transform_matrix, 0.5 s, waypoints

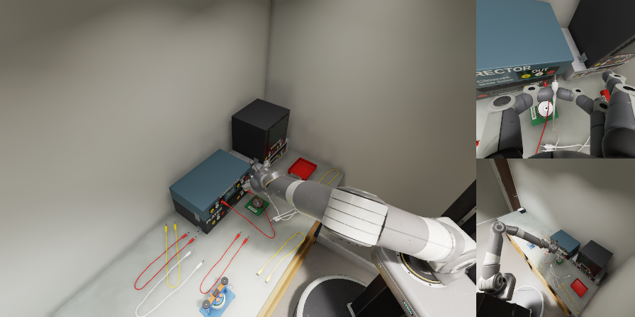R 442 -541 191, 8 -75 -65, -91 -33 26, 4, tips 0 -16 158, 30 95 176, 0 11 161, -30 94 176. Base. Camera 671 211 1017, -15 -73 -67, -98 20 -1
matrix: 0.413 -0.907 0.084 0.442 -0.571 -0.330 -0.752 -0.541 0.709 0.263 -0.654 0.191; gripper: 0.004; thumb: 0.000 -0.016 0.158; index: 0.030 0.095 0.176; middle: 0.000 0.011 0.161; ring: -0.030 0.094 0.176
base: 0.000 0.000 0.000

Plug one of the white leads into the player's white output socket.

matrix: 0.532 -0.826 0.188 0.448 -0.457 -0.467 -0.758 -0.528 0.713 0.317 -0.625 0.092; gripper: 0.000; thumb: 0.000 -0.003 0.149; index: 0.030 0.092 0.177; middle: 0.000 -0.010 0.147; ring: -0.030 0.092 0.178
